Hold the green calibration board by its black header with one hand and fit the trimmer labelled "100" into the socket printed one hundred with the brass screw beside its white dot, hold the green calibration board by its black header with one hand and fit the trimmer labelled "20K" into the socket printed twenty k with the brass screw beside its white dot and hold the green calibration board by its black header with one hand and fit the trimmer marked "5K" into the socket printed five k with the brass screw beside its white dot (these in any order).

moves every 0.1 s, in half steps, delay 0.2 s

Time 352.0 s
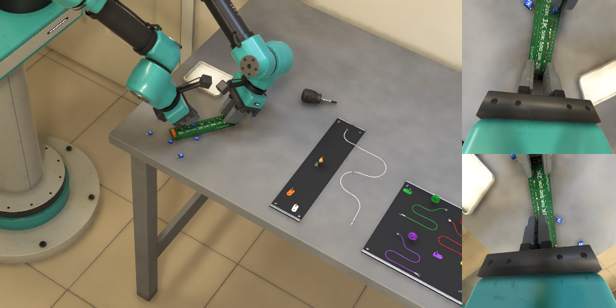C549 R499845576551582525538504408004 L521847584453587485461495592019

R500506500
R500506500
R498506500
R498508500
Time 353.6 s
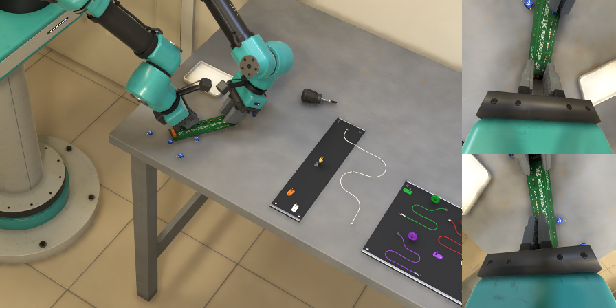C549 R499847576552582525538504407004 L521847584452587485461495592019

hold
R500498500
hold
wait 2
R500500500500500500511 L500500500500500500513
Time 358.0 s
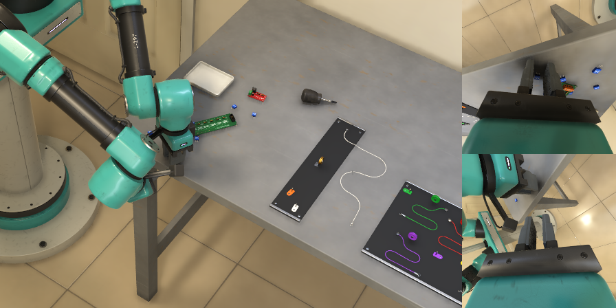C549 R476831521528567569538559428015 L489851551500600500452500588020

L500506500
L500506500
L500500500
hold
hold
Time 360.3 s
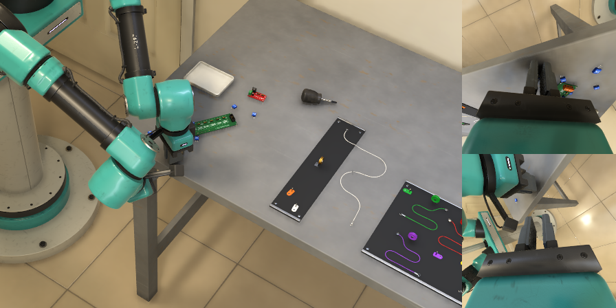C549 R476831522528567569538559428015 L489847551500600500453500588008

R539492561525496511500 L510464543499568488500
R548488577532494513500 L510470551501580485500
R552490583534494515500 L510474553500584484500
R552488583535494517500 L511472555500586484500
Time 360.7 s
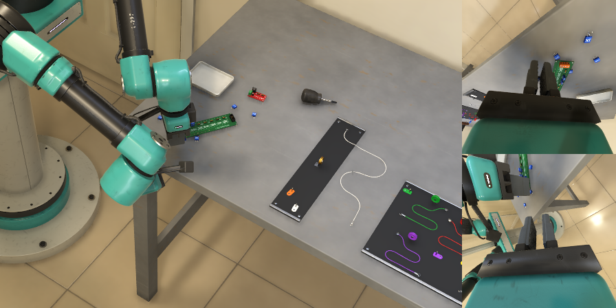C549 R484829534521556580534573441015 L491839560509600498498502600008

R552488583535494517500 L511474555500584484500
R552486583535494517500 L508474554499582486500
R551486581537494516500 L506476546499572488500
R546488578536494514500 L506482536500558490500
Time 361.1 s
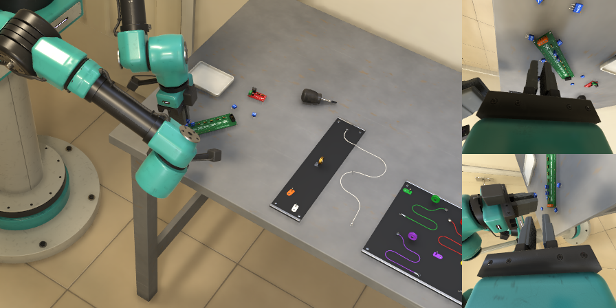C549 R494827550512538592527588460015 L493833571517598490552499585008

R534494570527496510500 L504488528500544492500
R522500559513498505500 L502492518501528494500
R507504541505500503500 L500494510500514498500
R499506531 L501498504
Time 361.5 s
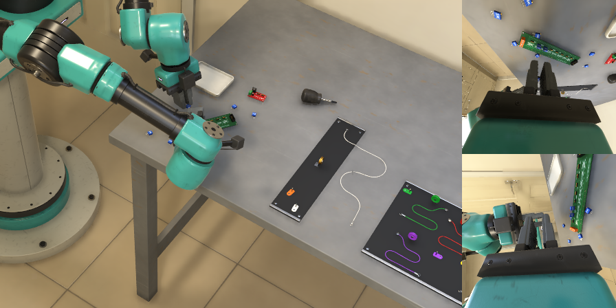C549 R502825566506519598520596481015 L494830578519597483581494558008

R497502515
hold
R500500500
hold
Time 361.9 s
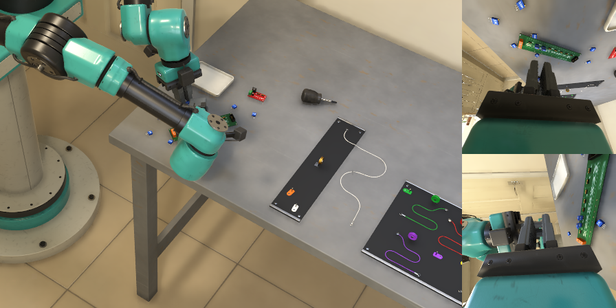C549 R503826571505518598519597482015 L494829579519597482583494555008

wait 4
R495508503
R490514509
R488512511
R492506512
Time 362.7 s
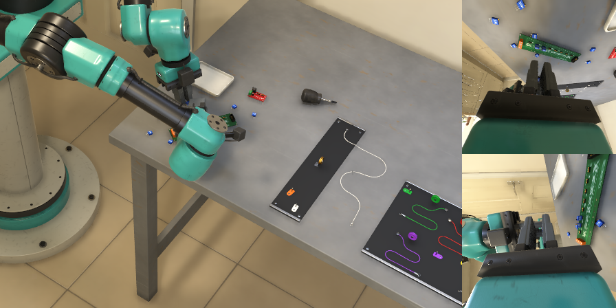C549 R501828572505517598518597482015 L494829579519597482583494555008

R494502510
R497502507
R498502502
hold
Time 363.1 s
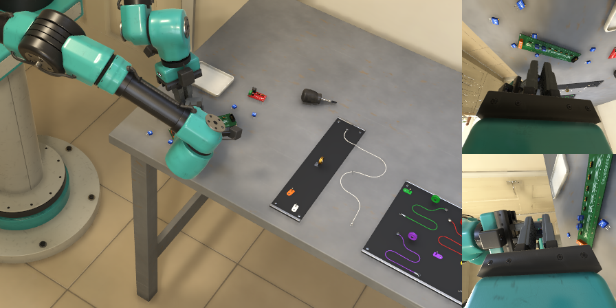C549 R500828574506518598519597482015 L494829579519597482583494555008

hold
R500500500500500500485
hold
hold
hold
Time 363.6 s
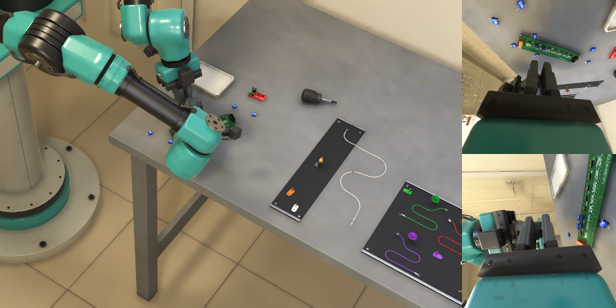C549 R500828574505518598519597482006 L494829579519597482583494555008

hold
hold
L500500500500500500511
hold
hold
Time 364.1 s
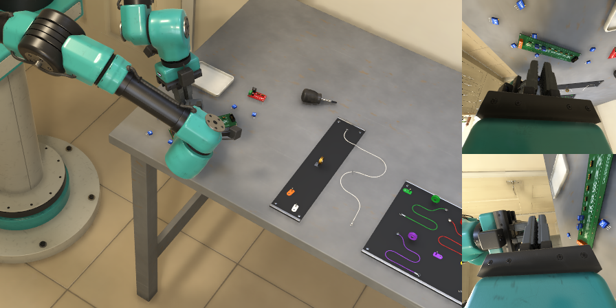C549 R500828574505518598518597482004 L494829579519597482583494555008

hold
R503498495 L497502507
R509492486 L493502516
R506494480491502496500 L499504525503486503500
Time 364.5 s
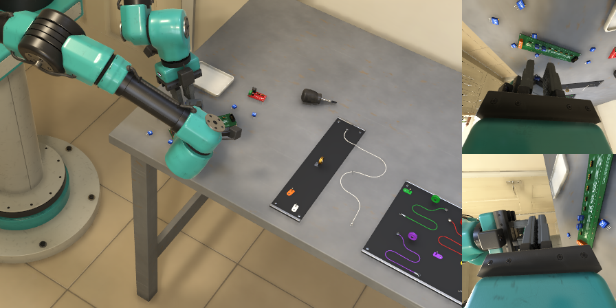C549 R500828574505518598519597482004 L494829579519597482583494555019

R496502482472504486500 L518508527506458509500
R488510491456508477500 L536512525510436516500
R485516499449510475500 L546512520511426520500
R485522506448510477500 L547514516510426526515
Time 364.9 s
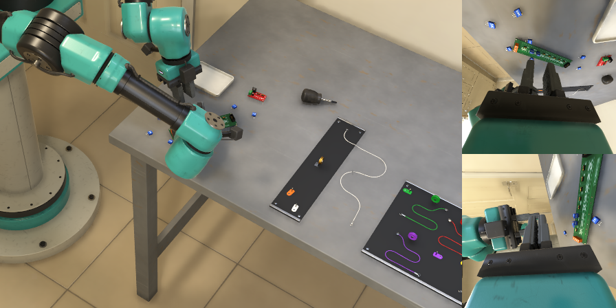C549 R500828571510530595525592468004 L496831584517598489570496571019

R487524507446510478500 L550516513509428531500
R489526507445510476500 L548520505506432534500
R492526508447508475500 L545522498504436536500
R492526510447508475500 L543526492503440540500
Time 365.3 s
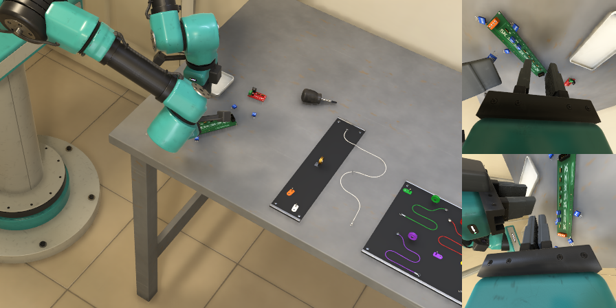C549 R497834572527564572537562431004 L508835587495600500517500599034

R492524510447510475500 L542528488502446543500
R494520508452510478500 L538524487499454539500
R495518505459508481500 L533520490496462536500
R495514503468506485500 L525516492496474528500
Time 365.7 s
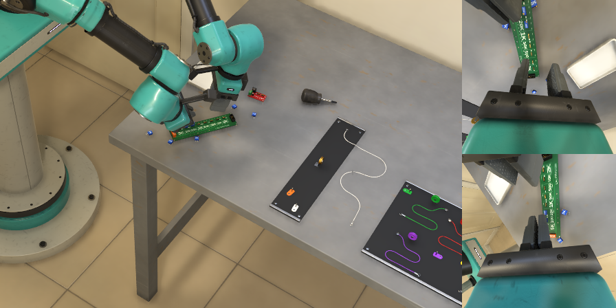C549 R495839574544580542540525412004 L517840585466594493475498597034

R497510503477506489500 L519514494496482519500
R498504502486504493500 L511506495497490513500
hold
hold
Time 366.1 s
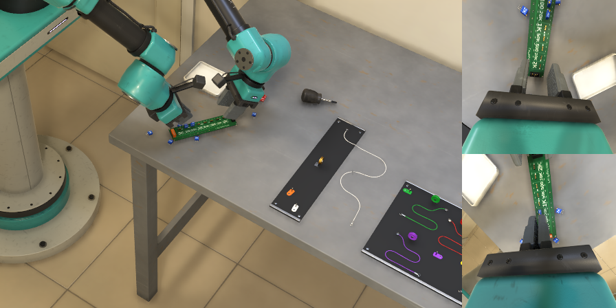C549 R494841575552582525538504408004 L521842584453587485462495592034

hold
hold
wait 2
R500504500 L500508500
R500508500 L500514498
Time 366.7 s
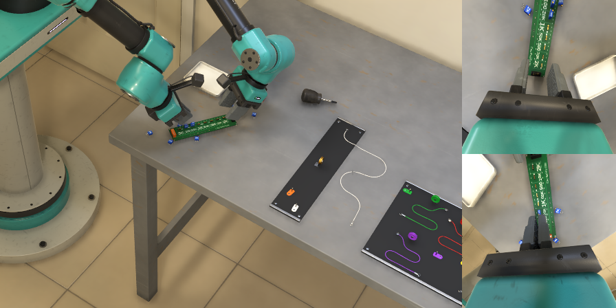C549 R494842574552582525538504408004 L521843584452587485462495592034

R500512500 L500518498
R500512498 L500516500
R500508498 L500514500
R500504500 L500510500
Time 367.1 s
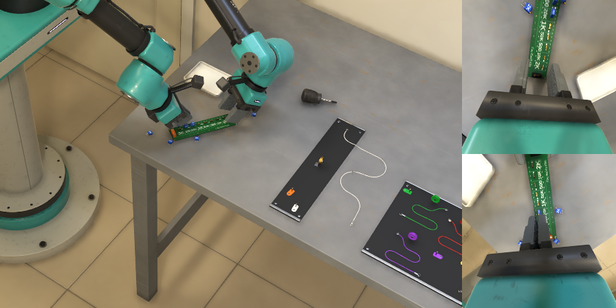C549 R494844574552582525538504408004 L521846584452587485462495592034

hold
R500502500
L500500500500500500477
hold
